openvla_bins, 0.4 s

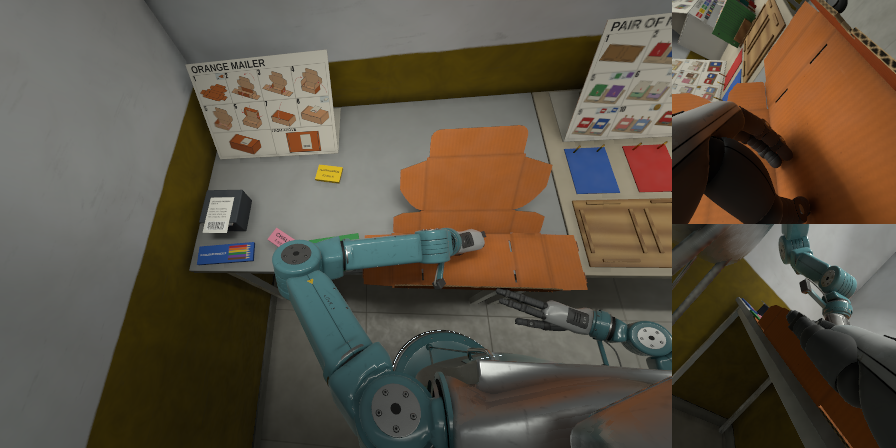R 462 219 758, -41 11 91, -82 -48 -31, 29, tips 56 103 74, 27 143 96, 7 152 104. L 330 57 809, 13 13 98, -96 27 9, 41, tips 12 -21 123, 20 -76 125, 4 -79 125. Base. Camera 1648, -15 -38 -91

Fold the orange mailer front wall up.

139 108 119 105 176 111 86 128 128 128 128 128 128 126 128 127 128 128 128 128 128 128 129 128 128 128 128 128 128 128 128 128 128 128 128
